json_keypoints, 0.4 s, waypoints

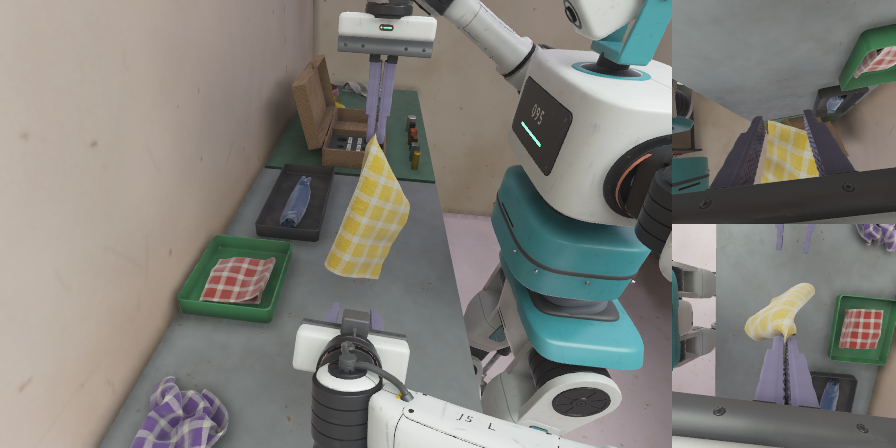R 401 50 392, 0 9 -100, 100 -5 0, 3. L 406 224 166, 0 -85 -52, 100 -2 4, 49. Base. Camera 408 623 624, 7 -81 -58, -99 -12 4
{"right": {"points": [401.2, 39.2, 511.5, 389.6, 50.4, 392.0, 412.8, 49.3, 391.9]}, "left": {"points": [405.9, 326.8, 228.3, 440.4, 223.7, 167.1, 372.0, 225.2, 164.3]}, "base": [0.0, 0.0, 0.000]}

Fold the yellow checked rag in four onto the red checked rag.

{"right": {"points": [400.8, 39.3, 511.5, 388.1, 50.5, 392.0, 413.5, 49.3, 391.9]}, "left": {"points": [405.0, 324.5, 216.6, 439.9, 219.8, 158.2, 371.4, 221.3, 155.0]}, "base": [-0.2, 0.0, 0.001]}
